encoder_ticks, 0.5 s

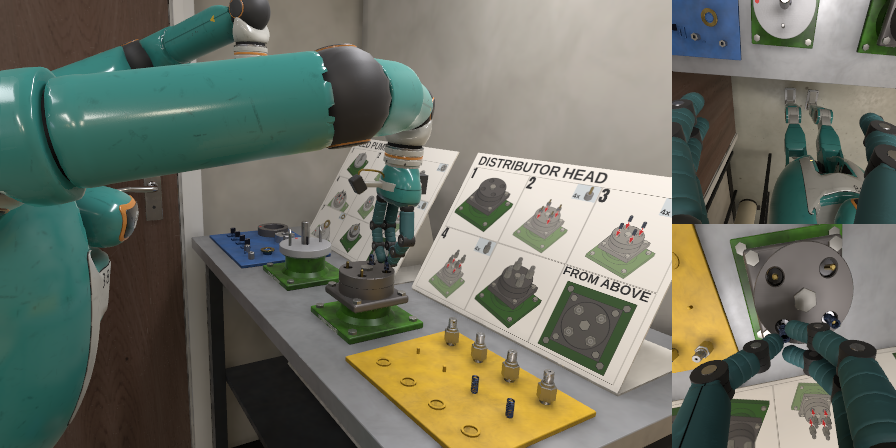R joints 104 40 -83 65 106 -85 -37, 569 -93 119, -3 8 -100, 12 99 8, 0, tips 0 -9 145, 12 9 147, -12 6 146. L joints 110 64 -66 99 -68 104 -26, 432 173 275, 0 0 -100, 0 -100 0, 126, tips 0 75 145, 12 -74 147, -12 -74 147. Torso joints 476. Base. Camera 109 -726 355, 48 85 -23, 87 -49 2
3228,2501,1106,2784,3255,1077,1623,0,0,-9,145,12,9,147,-12,6,146,3297,2780,1293,3180,1274,3235,1747,126,0,75,145,12,-74,147,-12,-74,147,476,0,0,2048

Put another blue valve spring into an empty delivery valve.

3217,2497,1104,2785,3247,1088,1624,0,0,-5,144,12,4,145,-12,6,146,3297,2779,1293,3179,1274,3235,1747,126,0,75,145,12,-74,147,-12,-74,147,476,0,0,2048
